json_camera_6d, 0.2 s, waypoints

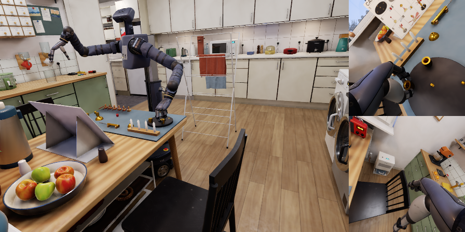R -866 -430 1541, 7 93 35, -84 25 -48, 96, tips 15 -12 123, 21 106 124, 4 106 125, -13 107 122, -28 104 102. L -74 23 1278, 10 94 34, 70 -31 65, 18, tips 15 -31 124, 24 -63 125, 6 -64 125, -10 -43 56, -22 -42 51. Base. Camera 1270, -7 -93 -35
{"right": {"position": [-0.866, -0.430, 1.541], "rotation": [0.532, 0.265, -0.805, -0.844, 0.247, -0.476], "gripper": 0.096, "thumb": [0.015, -0.012, 0.123], "index": [0.021, 0.106, 0.124], "middle": [0.004, 0.106, 0.125], "ring": [-0.013, 0.107, 0.122], "little": [-0.028, 0.104, 0.102]}, "left": {"position": [-0.074, 0.023, 1.278], "rotation": [-0.710, -0.169, 0.684, 0.697, -0.307, 0.648], "gripper": 0.018, "thumb": [0.015, -0.031, 0.124], "index": [0.024, -0.063, 0.125], "middle": [0.006, -0.064, 0.125], "ring": [-0.010, -0.043, 0.056], "little": [-0.022, -0.042, 0.051]}, "base": [0.000, 0.000, 0.000]}

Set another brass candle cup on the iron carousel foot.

{"right": {"position": [-0.866, -0.430, 1.541], "rotation": [0.532, 0.265, -0.804, -0.844, 0.247, -0.476], "gripper": 0.096, "thumb": [0.015, -0.012, 0.123], "index": [0.021, 0.106, 0.124], "middle": [0.004, 0.106, 0.125], "ring": [-0.013, 0.107, 0.122], "little": [-0.028, 0.104, 0.102]}, "left": {"position": [-0.072, 0.025, 1.279], "rotation": [-0.356, -0.283, 0.891, 0.930, -0.197, 0.309], "gripper": 0.003, "thumb": [0.014, -0.045, 0.120], "index": [0.022, -0.058, 0.123], "middle": [0.006, -0.055, 0.121], "ring": [-0.010, -0.042, 0.056], "little": [-0.021, -0.041, 0.052]}, "base": [0.000, 0.000, 0.001]}
